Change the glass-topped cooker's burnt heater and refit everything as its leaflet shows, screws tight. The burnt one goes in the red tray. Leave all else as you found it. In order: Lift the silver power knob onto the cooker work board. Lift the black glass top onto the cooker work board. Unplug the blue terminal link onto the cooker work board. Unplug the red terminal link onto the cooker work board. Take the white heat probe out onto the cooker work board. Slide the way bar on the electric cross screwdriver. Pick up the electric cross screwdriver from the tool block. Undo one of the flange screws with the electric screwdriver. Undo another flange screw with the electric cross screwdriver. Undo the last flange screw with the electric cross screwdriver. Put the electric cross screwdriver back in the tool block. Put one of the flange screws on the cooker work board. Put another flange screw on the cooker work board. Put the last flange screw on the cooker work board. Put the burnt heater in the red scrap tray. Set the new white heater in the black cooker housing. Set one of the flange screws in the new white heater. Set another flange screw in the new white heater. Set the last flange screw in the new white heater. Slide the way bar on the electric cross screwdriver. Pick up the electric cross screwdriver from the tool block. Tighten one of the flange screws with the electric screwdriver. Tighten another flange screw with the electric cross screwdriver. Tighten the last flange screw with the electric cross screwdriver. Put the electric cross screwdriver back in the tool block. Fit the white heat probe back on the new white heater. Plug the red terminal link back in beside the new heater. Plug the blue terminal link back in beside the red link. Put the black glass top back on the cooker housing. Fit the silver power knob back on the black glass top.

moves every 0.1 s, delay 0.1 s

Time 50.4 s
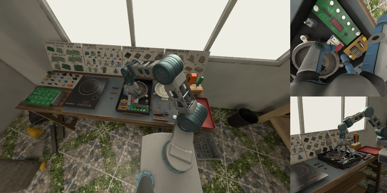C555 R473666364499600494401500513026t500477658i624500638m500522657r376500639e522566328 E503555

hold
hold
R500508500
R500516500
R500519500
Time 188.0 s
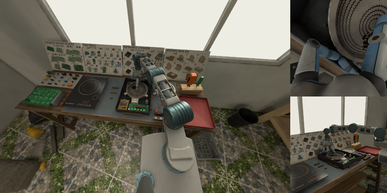C555 R484681421499600492401500513004t500488628i624500638m500512628r376500638e515605362 E503555

Ri495500505r505500505
Rt500503499i493500506m500498498r507500506
Ri493500505r507500505
Ri493500505r506500505
Rt500502498i493500505m500497498r506500504
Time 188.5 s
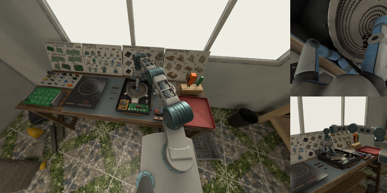C555 R484681421499600492401500513004t500489627i621500641m500511627r383500644e515606362 E503555

Ri493500505r506500504
R500500501r503500502
R500497501r504500502
R499497501
hold
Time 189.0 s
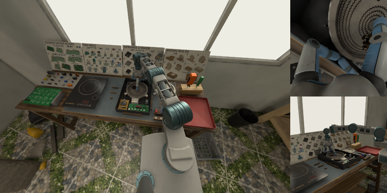C555 R484681421499600491401500513004t500489627i617500643m500512627r390500649e515605362 E503555

Ri496500503r501500501
R500500500
hold
hold
Ri495500504
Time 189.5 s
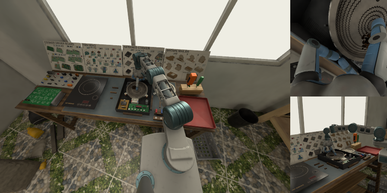C555 R484680421499600491401500513004t500489627i616500645m500512627r392500650e515605362 E503555

Rr502500501
Rt500502499i494500504m500498498
Rt500501499i493500505r501500500
Ri494500504r497500498
Rt500501499i496500503m500498499r495500497
